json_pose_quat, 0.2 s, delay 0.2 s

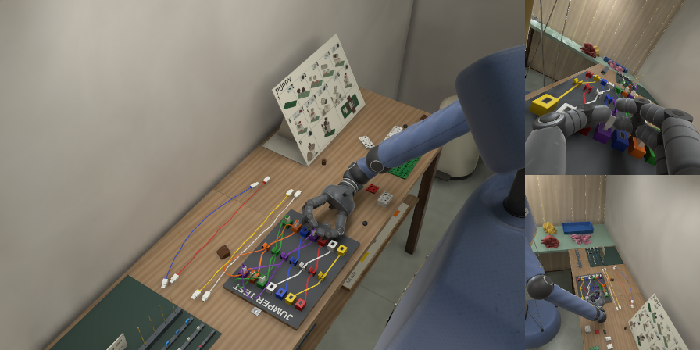R 628 -323 58, -11 99 -13, 89 16 43, 4, tips 0 -14 159, 15 13 159, -15 12 161. Base. Camera -80 654 1445, 49 -52 -69, -73 -68 -1
{"arm": {"position": [0.628, -0.323, 0.058], "rotation": [0.381, -0.364, -0.658, -0.538], "gripper": 0.004, "thumb": [0.000, -0.014, 0.159], "index": [0.015, 0.013, 0.159], "middle": [-0.015, 0.012, 0.161]}, "base": [0.000, 0.000, 0.000]}

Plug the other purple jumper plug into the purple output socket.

{"arm": {"position": [0.629, -0.325, 0.058], "rotation": [0.381, -0.364, -0.658, -0.537], "gripper": 0.000, "thumb": [0.000, -0.006, 0.154], "index": [0.015, 0.008, 0.157], "middle": [-0.015, 0.004, 0.157]}}
